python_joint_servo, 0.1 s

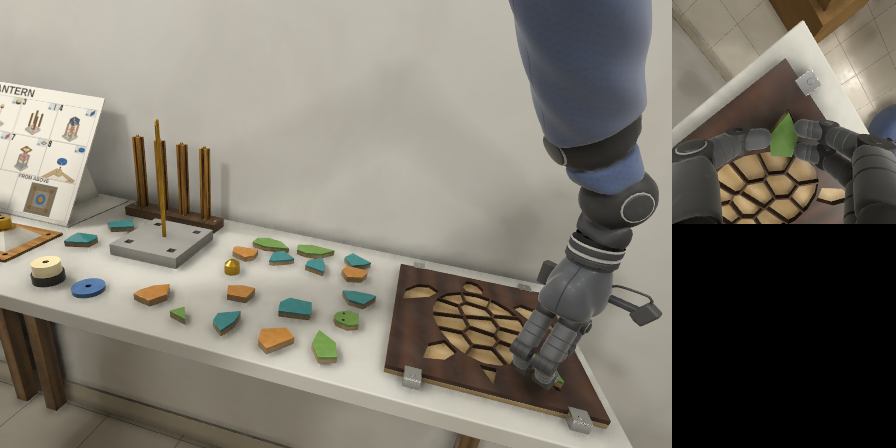R joints -5 118 -56 75 -32 40 -38, 307 -1099 33, 0 -1 -100, -53 85 0, 26, tips 0 -26 159, 15 21 160, -15 23 160. Torso joints 638. Base. Camera -91 -711 409, 91 -13 -39, -9 -99 11
arm.servo_j([-0.092, 2.056, -0.986, 1.314, -0.565, 0.693, -0.664])
arm.gripper.move(0.026)
arm.move_thumb(0.000, -0.026, 0.159)
arm.move_index(0.015, 0.021, 0.160)
arm.move_middle(-0.015, 0.023, 0.160)
torso.move(0.638)
base.move(0.000, 0.000, 0.000)

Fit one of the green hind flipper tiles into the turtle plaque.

arm.servo_j([-0.094, 2.048, -0.983, 1.314, -0.563, 0.685, -0.662])
arm.gripper.move(0.011)
arm.move_thumb(0.000, -0.023, 0.157)
arm.move_index(0.015, 0.019, 0.159)
arm.move_middle(-0.015, 0.020, 0.159)
